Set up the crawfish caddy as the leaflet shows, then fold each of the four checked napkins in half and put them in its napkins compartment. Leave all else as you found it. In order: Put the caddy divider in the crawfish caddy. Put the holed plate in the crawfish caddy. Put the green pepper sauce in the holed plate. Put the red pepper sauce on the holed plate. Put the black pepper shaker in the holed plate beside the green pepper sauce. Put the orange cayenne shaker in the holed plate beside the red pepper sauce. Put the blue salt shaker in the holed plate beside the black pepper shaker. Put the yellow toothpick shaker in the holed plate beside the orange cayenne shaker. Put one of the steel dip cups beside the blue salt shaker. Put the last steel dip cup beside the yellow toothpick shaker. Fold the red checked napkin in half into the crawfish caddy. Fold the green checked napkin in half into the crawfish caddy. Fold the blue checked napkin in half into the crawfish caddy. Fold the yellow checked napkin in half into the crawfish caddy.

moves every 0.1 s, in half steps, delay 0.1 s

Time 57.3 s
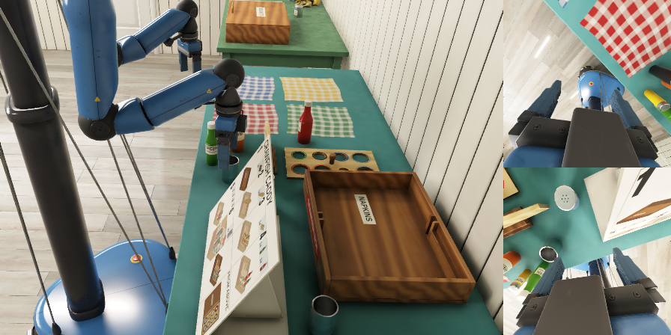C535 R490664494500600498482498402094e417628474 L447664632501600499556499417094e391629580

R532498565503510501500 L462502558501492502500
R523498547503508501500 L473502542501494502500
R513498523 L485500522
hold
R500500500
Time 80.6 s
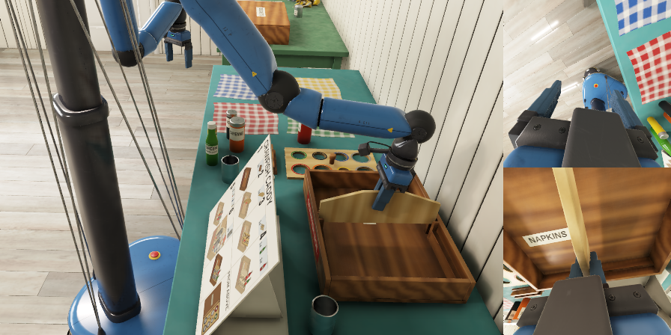C535 R584676460480598500500500400014e518609478 L434665659500600500579500439094e404628588

R498512502
R498510502
R498510502
R498512502
R498512502
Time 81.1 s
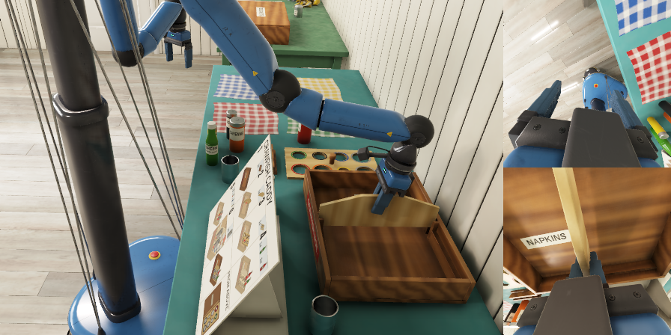C535 R584680460480598500500500400014e519608478 L434665659500600500579500439094e404628588

R498510502
R496510502
R496510502
R496512502
R496512502
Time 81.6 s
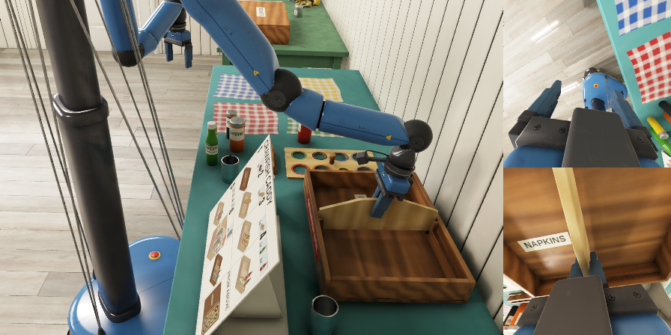C535 R584683460480598500500500400014e519608478 L434665659500600500579500439094e404628588

R496512502
R496512502
R496512502
R496512502
R496512502
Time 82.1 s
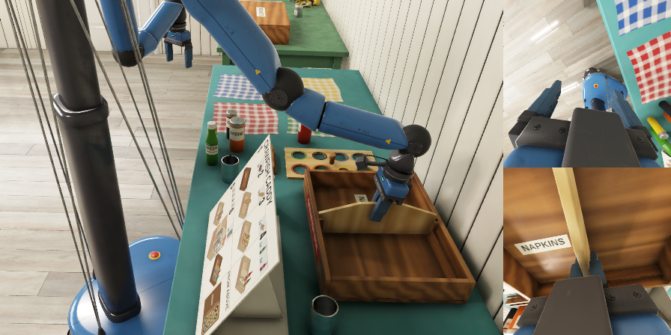C535 R584686460480598500500500400014e520607478 L434665659500600500579500439094e404628588

R496512502
R496510502
R500498500500500500500
R498498500502500500500
hold
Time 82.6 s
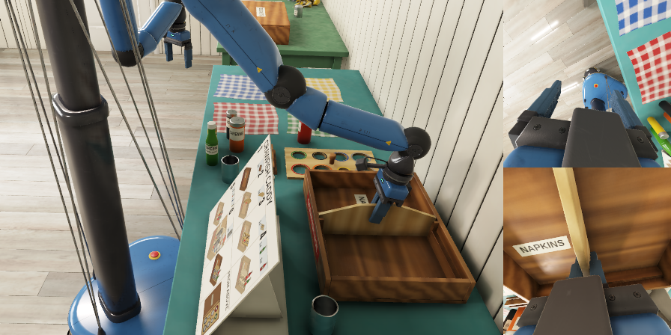C535 R584687460480598500500500400014e521605478 L433665659500600500579500439094e404628588

hold
hold
hold
R496500502500502500536
hold
R496500502502500500500
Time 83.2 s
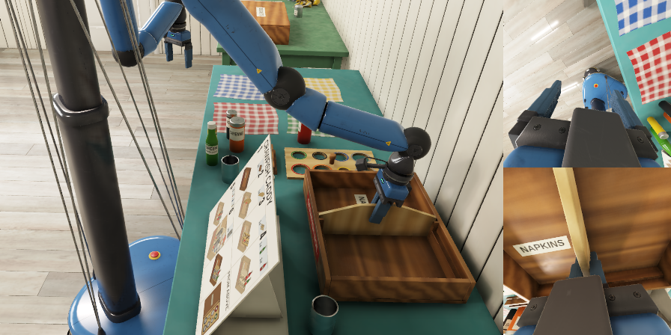C535 R584687460480598501500501400014e521606478 L434665659500600500579500439094e404628588

hold
hold
hold
hold
hold
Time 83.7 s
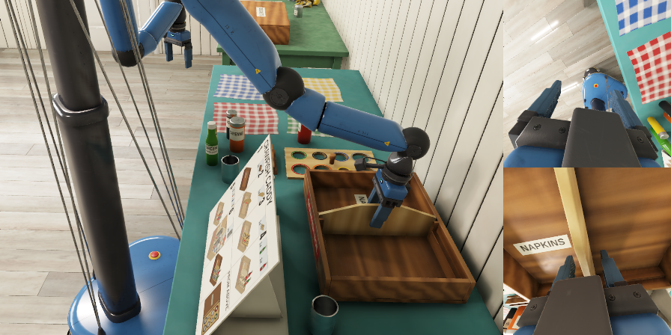C535 R583687461480598501500501400050e520606478 L434665659500600500579500439094e404628588

R500480500
R500458502
R498438504
R495428511
R495442525502490496500
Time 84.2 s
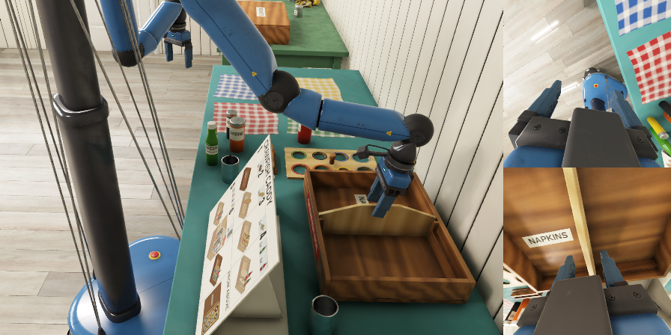C535 R583676461481598501500501400050e518609478 L434665659500600500579500439094e404628588

R494468539501478490500
R493484549501474488500
R492490555503472490500
R492494557503472490500
R492494557501474488500
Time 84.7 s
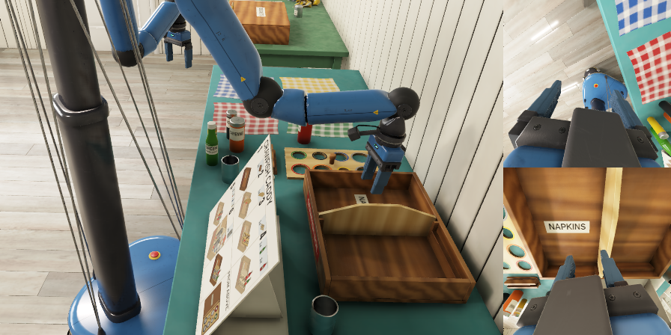C535 R582669474490600500522502402050e509615484 L434665659500600500579500439094e404628588

R492494555503474488500
R492494553503474490500
R492496553501472492500
R491498551502472496500
R493500547502472500500
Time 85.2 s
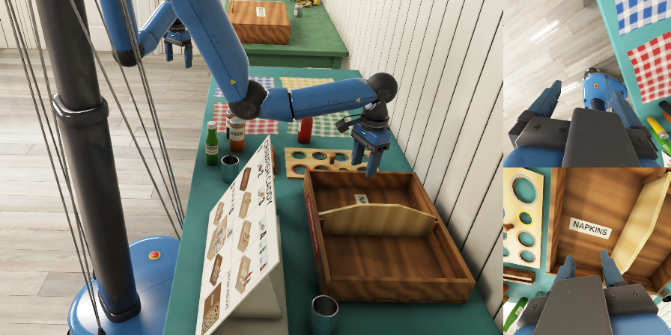C535 R579667489500600500547500412050e501620490 L434665659500600500579500439094e404628588

R495502547500470500500
R493502547500470500500
R493500545500470500500
R493500545500470500500
R493502547500472500500
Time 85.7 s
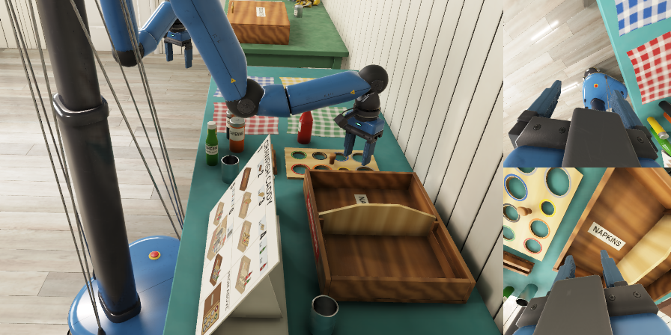C535 R578668502500600500570499429050e499621495 L434665659500600500579500439094e404628588

R493502547500472500500
R493502547500470500500
R493500545502470502500
R493500545502472502500
R493500547500472500500
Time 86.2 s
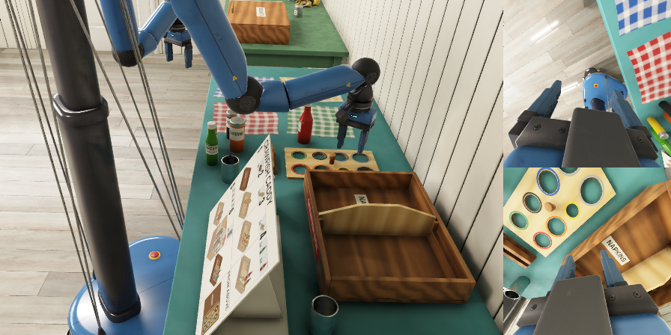C535 R576668515500600500587500451050e498621499 L434665659500600500579500439094e404628588

R493500547500470500500
R495500547500470500500
R495502547500470500500
R493502547502472500500
R493504549502472500500
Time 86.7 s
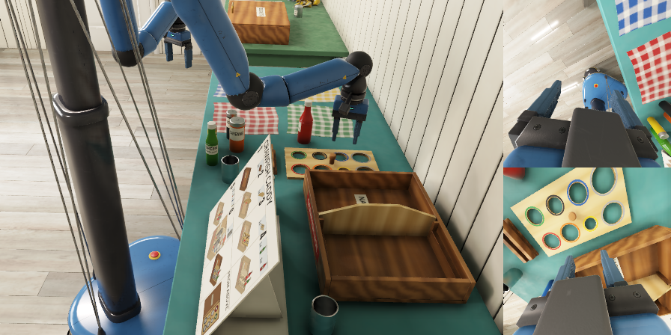C535 R574669529500600499598500478050e499620503 L434665659500600500579500439094e404628588

R496512559500474500500
R497520567500480500500
R498520561500486500500
R499516544500490500500
R500508522
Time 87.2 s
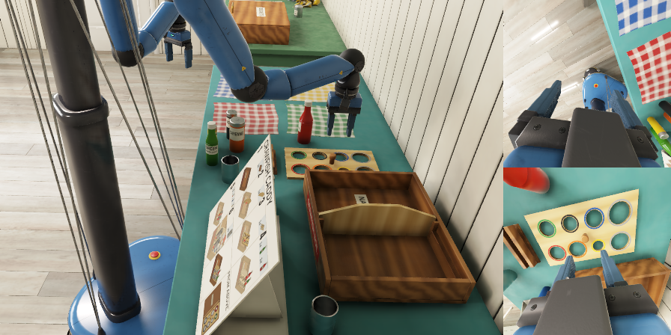C535 R573673545500600499600500498050e501618510 L434665659500600500579500439094e404628588

R501502506
R500500498502500500500
hold
hold
hold
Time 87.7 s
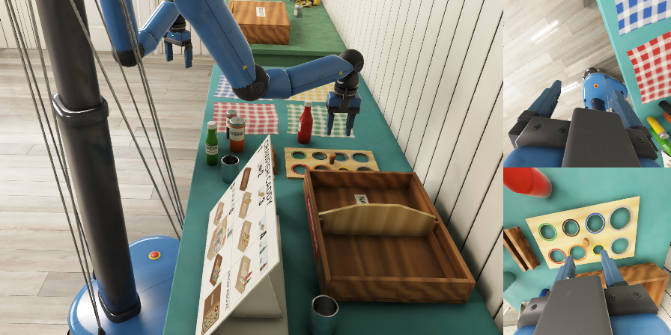C535 R573674546500600500600500499050e502617511 L434665659500600500579500439094e404628588

R498510500500500500492
R498522498
R498534498
R498542498
R498548498500502498500
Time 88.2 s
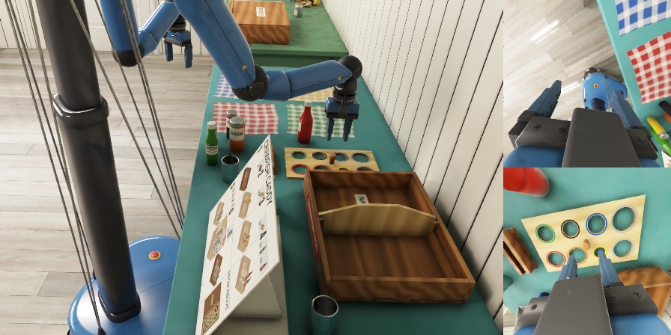C535 R573680546500600500600500499042e502618511 L434665659500600500579500439094e404628588

R498548498
R498546500
R500546500
R500548500
R500546498
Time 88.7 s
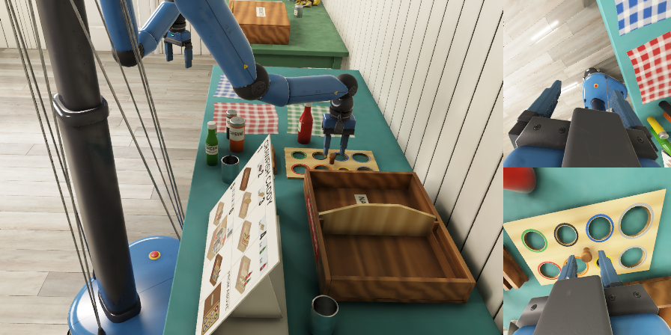C535 R573694546500600500600500498042e502617511 L434665659500600500579500439094e404628588

R500536500
R500524500
R500512500
R500502500
hold
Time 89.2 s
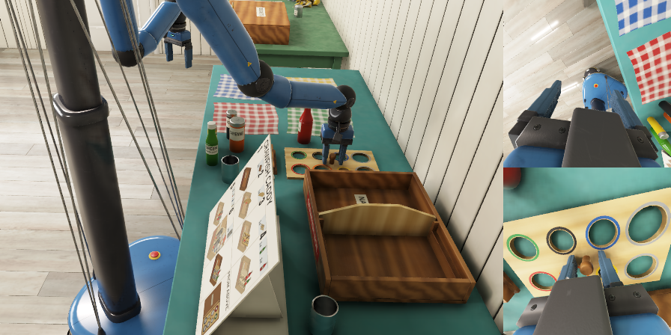C535 R573701546500600500600500498042e505615513 L434665659500600500579500439094e404628588

hold
R498500500500500500460
R500500500500500500460
R500500500500500500460
hold
R500498498500500500461
hold
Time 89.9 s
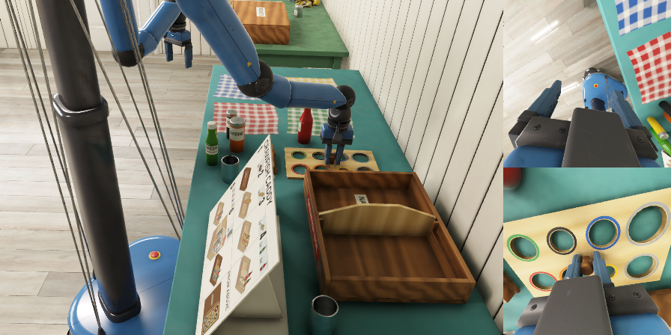C535 R572701546500600500600500498021e505615513 L434665659500600500579500439094e404628588

R500498500
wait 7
R500498500
hold
hold
R500476500
R500452500
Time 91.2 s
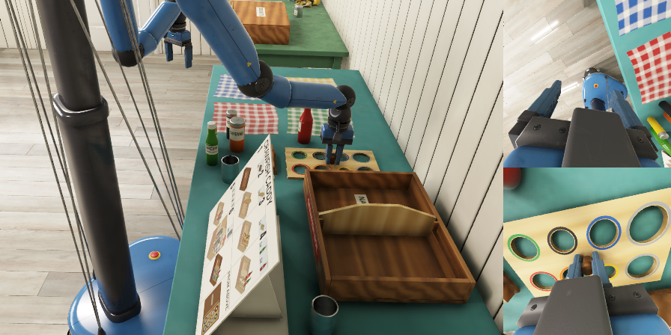C535 R573700546500600500600500498021e505615512 L434665659500600500579500439094e404628588

R500428500
R500410498
R501410490500506502500
R504420481500514502500
R509442469500522502500
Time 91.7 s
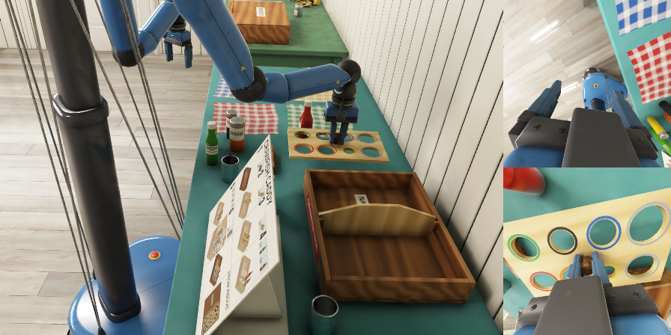C535 R573679544500600500600500495021e501618510 L434665659500600500579500439094e404628588

R511464457498530500500
R513472452498534500500
R511474453500536500500
R511478453500536500500
R509482453500534500500
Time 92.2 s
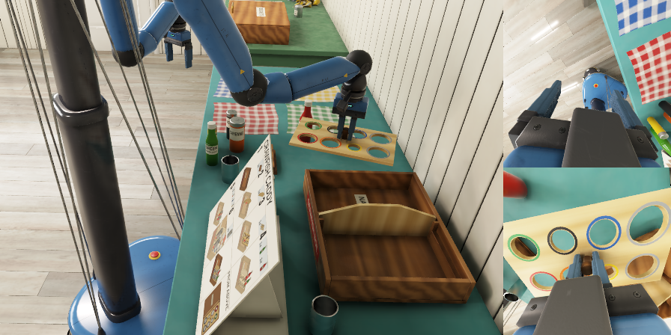C535 R576669532500600500594500465021e501619506 L434665659500600500579500439094e404628588

R507488457500534500500
R506496459500534500500
R506498459500534500500
R503498457498534500500
R504498459498534500500
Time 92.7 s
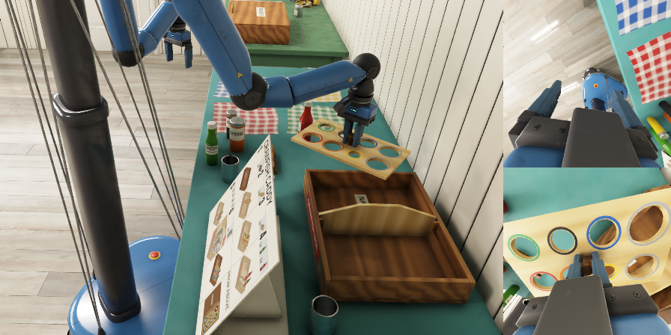C535 R578668520500600500577500436021e501619502 L434665659500600500579500439094e404628588

R504498459500534500500
R504498459500534500500
R504498459500534500500
R505498457500534500500
R506498459500534500500
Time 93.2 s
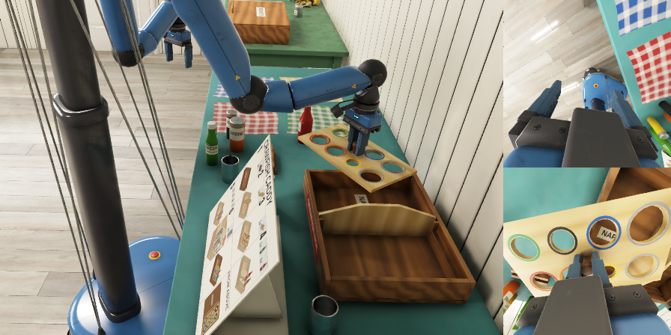C535 R579668509500600500551500414021e501620498 L434665659500600500579500439094e404628588

R504498459500534500500
R504498459500536500500
R504498459500534500500
R504496459498534500500
R504496459498534500500
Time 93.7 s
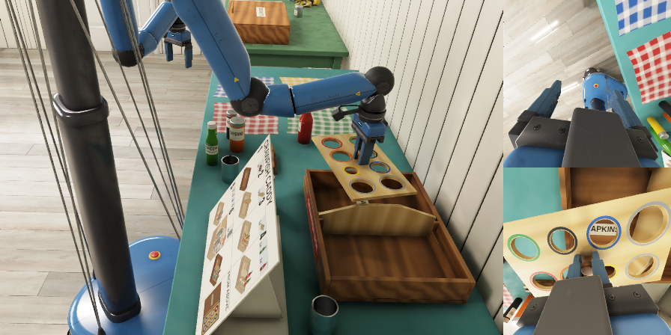C535 R580668497499600500519500402021e502620494 L434665659500600500579500439094e404628588

R506498459500534500500
R505498457500534500500
R503498457500534500500
R504498459500534500500
R506498459500534500500
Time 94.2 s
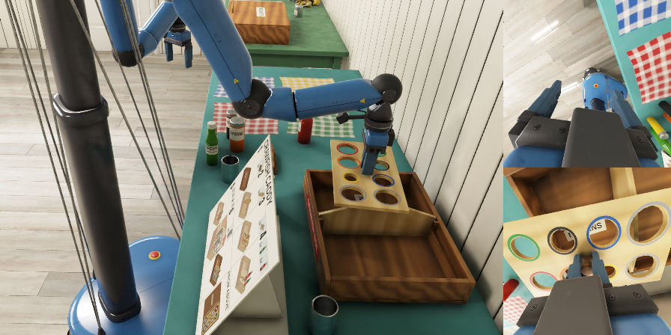C535 R582667485499600500485500401021e503619490 L434665659500600500579500439094e404628588

R505498457500536500500
R503498455500534500500
R503500455498534500500
R505500455498534500500
R505498455500534498500
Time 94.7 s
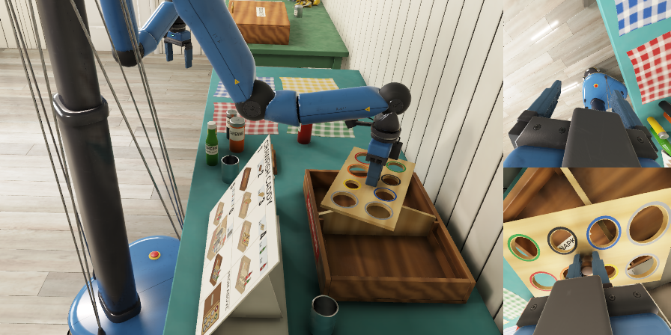C535 R583668473499600500453499412021e505618485 L434665659500600500579500439094e404628588

R503498455500534498500
R503500455500534500500
R505500453500534500500
R505498455500534500500
R503498455500536500500
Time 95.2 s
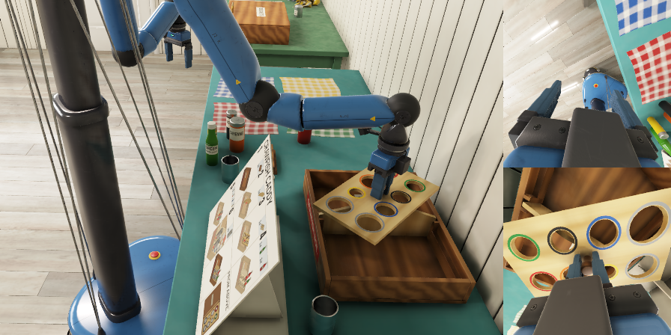C535 R584668460499600500426500433021e507616480 L434665659500600500579500439094e404628588

R503500455498536500500
R505500455498534500500
R505498455500534500500
R503498455500534500500
R505498455500534498500
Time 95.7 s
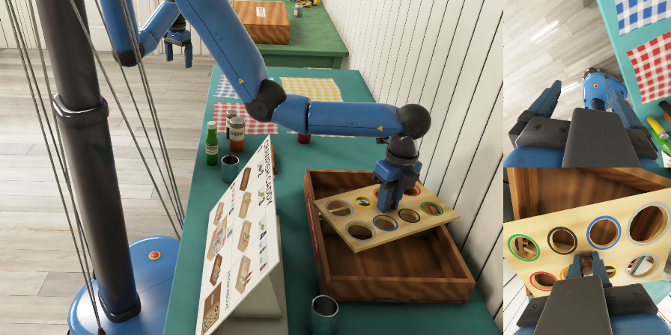C535 R586668448499600500408499462021e511613475 L434665659500600500579500439094e404628588

R505500455500534498500
R503498455500534500500
R503504455500532500500
R504526465498526500500
R502550478498518500500
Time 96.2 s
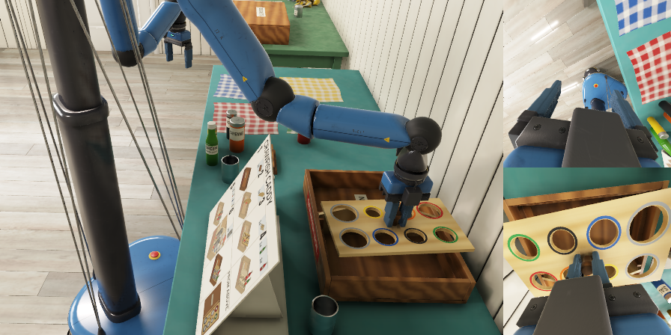C535 R587670435499600501400499493021e514609468 L434665659500600500579500439094e404628588

R501556490500508500500
R500546498
R500524500500500498500
hold
hold
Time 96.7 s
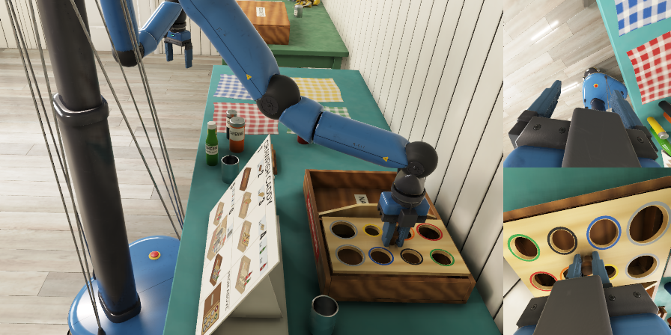C535 R587681433499600501400499499021e517606466 L434665659500600500579500439094e404628588

R498498500
hold
hold
hold
R498500500
R496502498500502500500
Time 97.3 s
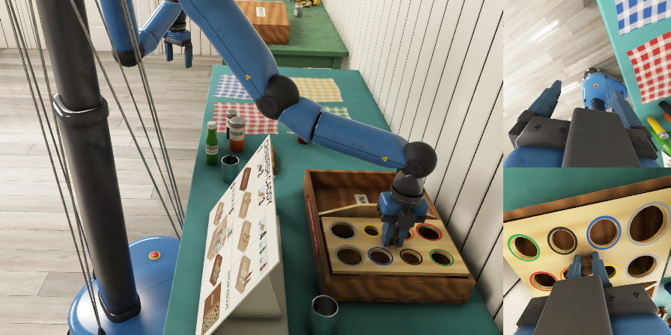C535 R587682433500600501400500499021e516606466 L434665659500600500579500439094e404628588

R496504498
R498506500
R498508500
R500508500
R500510500
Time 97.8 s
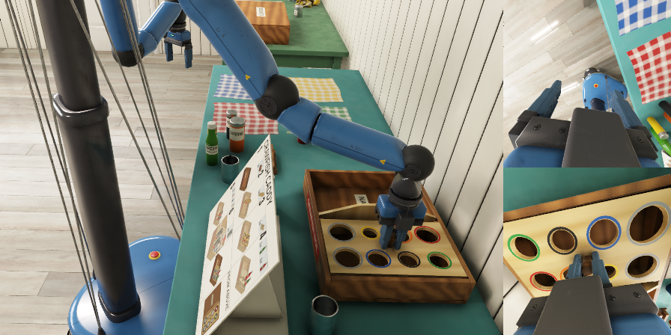C535 R586684433500600501400500500021e516606466 L434665659500600500579500439094e404628588

R500508500
R500506500
R498502500
hold
hold
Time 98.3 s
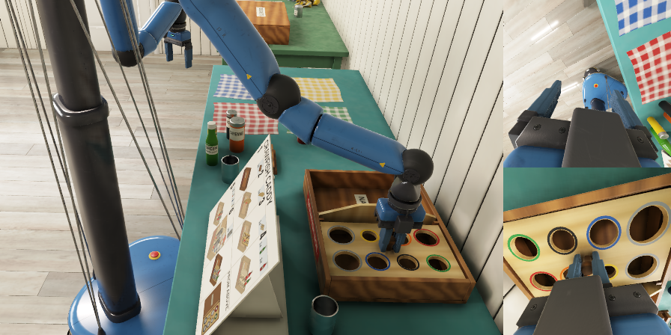C535 R586686433500600501400500500021e517606466 L434665659500600500579500439094e404628588

hold
R500502500
R500506500
R500508500
R500508500
R500508500
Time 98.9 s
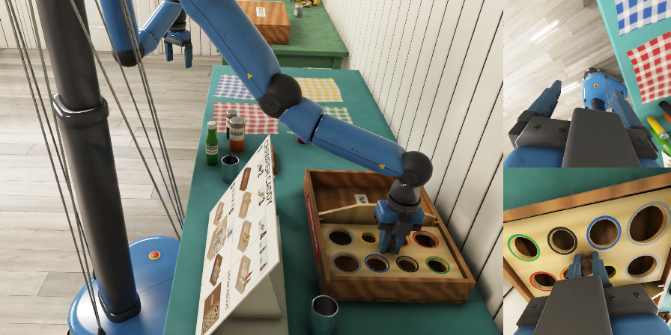C535 R586688433499600501400499500021e518605465 L434665659500600500579500439094e404628588

R500506500
R500506500498500500500
R498508500
R498510500
R498514500
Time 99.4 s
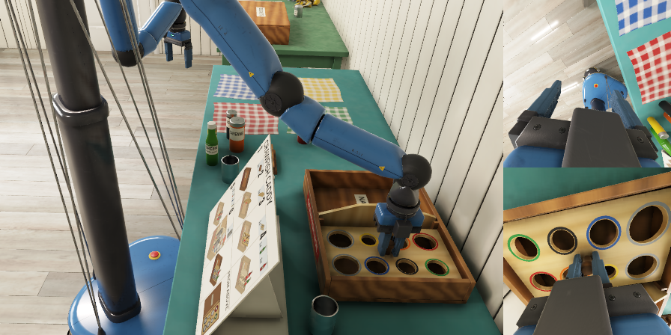C535 R587689433499600500400499500021e519604465 L433665659500600500579500439094e404628588

R502500500
R500500500
hold
hold
hold
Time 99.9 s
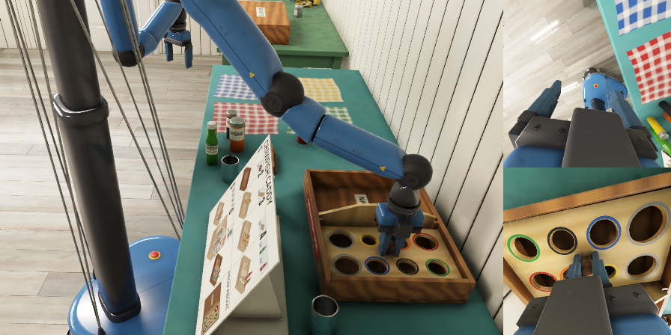C535 R587689433499600500400499500021e519604465 L434665659500600500579500439094e404628588

hold
R498502500500500500527
hold
hold
hold
hold
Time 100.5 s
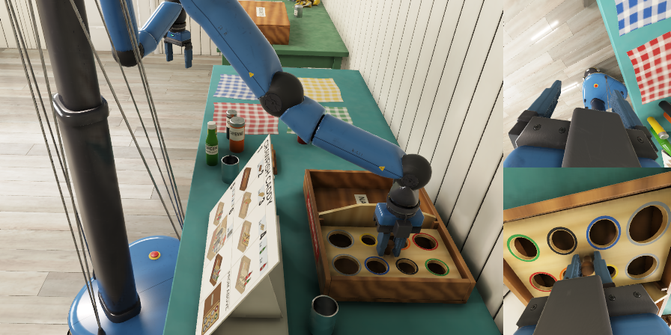C535 R586689433499600500400499500033e519604465 L434665659500600500579500439094e404628588

hold
hold
hold
R500478500
R500454500
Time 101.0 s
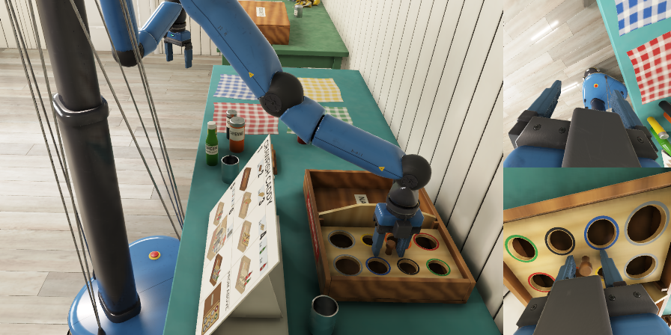C535 R586689433499600500400499500048e519604465 L434665659500600500579500439094e404628588

R498430502
R495416509500498500500
R490426523500488500500
R486444542500478500500
R482468558500472500500
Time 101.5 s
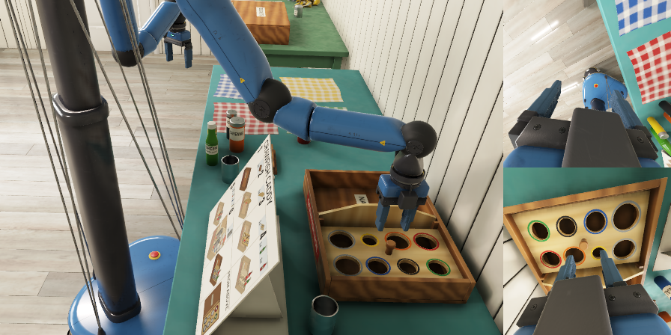C535 R585670436500600499400500494048e513610469 L434665659500600500579500439094e404628588

R479486569498468500500
R478494575498464500500
R476494575498464500500
R476494573500466500500
R477494571500466500500
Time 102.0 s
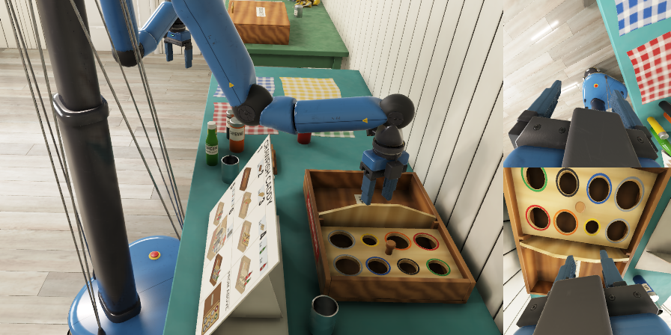C535 R579666456502600497407500462048e504618479 L434665659500600500579500439094e404628588

R477494571498466500500
R478494573498466500500
R476494573500466500500
R475494571500466498500
R471494566500466498500
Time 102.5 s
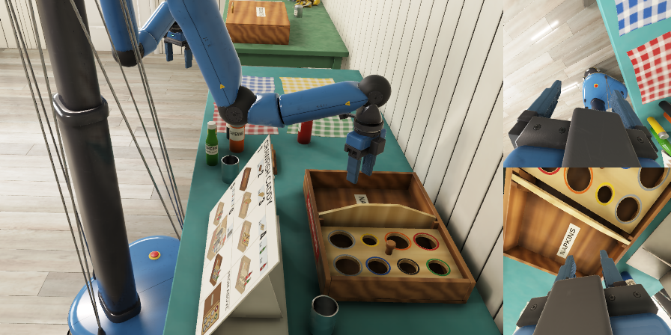C535 R573664476503600497425500434048e495623487 L434665659500600500579500439094e404628588

R462494560500466498500
R455496553500466496500
R451496548499466494500
R447494546499466494500
R444494544499466494500
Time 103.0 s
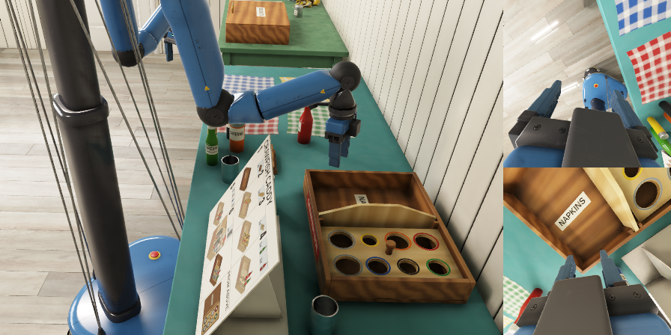C535 R561662492509600497451502413048e481627492 L434665659500600500579500439094e404628588

R446494544499468494500
R446494544500468496500
R446496544500466496500
R447496546499466494500
R445494546499466494500
